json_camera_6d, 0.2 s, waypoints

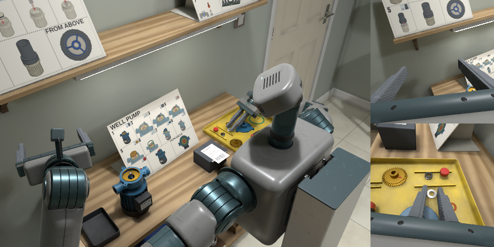R 242 21 1801, -66 75 6, -51 -51 69, 25. L -333 45 841, -44 -29 85, 89 -26 37, 128. Base. Camera 1939, -1 -79 -61
{"right": {"position": [0.242, 0.021, 1.801], "rotation": [-0.544, -0.424, -0.724, -0.515, -0.512, 0.688], "gripper": 0.025}, "left": {"position": [-0.333, 0.045, 0.841], "rotation": [-0.115, -0.921, -0.371, 0.892, -0.260, 0.369], "gripper": 0.128}, "base": [0.000, 0.000, 0.000]}

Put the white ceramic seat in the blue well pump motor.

{"right": {"position": [0.241, 0.009, 1.791], "rotation": [-0.543, -0.424, -0.725, -0.515, -0.513, 0.687], "gripper": 0.022}, "left": {"position": [-0.333, 0.045, 0.841], "rotation": [-0.114, -0.921, -0.372, 0.892, -0.260, 0.370], "gripper": 0.128}, "base": [0.000, 0.000, 0.000]}
